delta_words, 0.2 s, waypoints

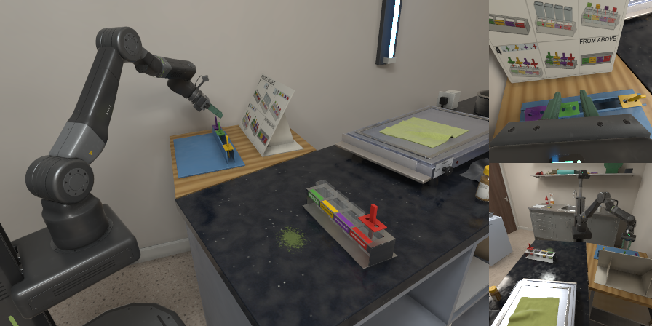R -147 411 1325, 70 71 9, 19 -6 -98, 36. Base. Camera 1366, -4 45 89, 100 8 0

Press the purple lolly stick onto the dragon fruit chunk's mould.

R left 25 down 2 away 46 tipaway 1 ccw 1 tipleft 2
